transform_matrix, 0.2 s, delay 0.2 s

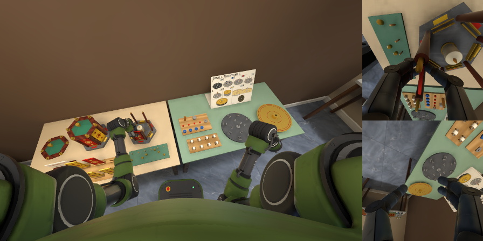R 314 -453 1160, 30 -30 -91, 70 71 0, 61, tips 0 -40 145, 12 38 147, -12 38 147. L 506 310 948, -10 -17 -98, 99 1 -10, 1, tips 0 10 145, 12 -8 146, -12 -8 147. Base. Head -3 60. Camera 99 -3 1823, 50 -3 -87, -5 -100 0
right matrix: -0.645 0.702 0.302 0.314 0.636 0.712 -0.298 -0.453 -0.424 0.000 -0.906 1.160; gripper: 0.061; thumb: 0.000 -0.040 0.145; index: 0.012 0.038 0.147; middle: -0.012 0.038 0.147
left matrix: -0.029 0.995 -0.096 0.506 0.986 0.013 -0.168 0.310 -0.166 -0.100 -0.981 0.948; gripper: 0.001; thumb: 0.000 0.010 0.145; index: 0.012 -0.008 0.146; middle: -0.012 -0.008 0.147
base: 0.000 0.000 0.000
head: -0.054 1.049

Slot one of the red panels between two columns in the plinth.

right matrix: -0.645 0.702 0.302 0.314 0.636 0.712 -0.298 -0.453 -0.424 0.000 -0.905 1.160; index: 0.012 0.039 0.147; middle: -0.012 0.039 0.147
left matrix: -0.030 0.995 -0.096 0.506 0.986 0.013 -0.168 0.310 -0.166 -0.099 -0.981 0.947; gripper: 0.007; thumb: 0.000 0.014 0.145; index: 0.012 -0.011 0.147; middle: -0.012 -0.011 0.147
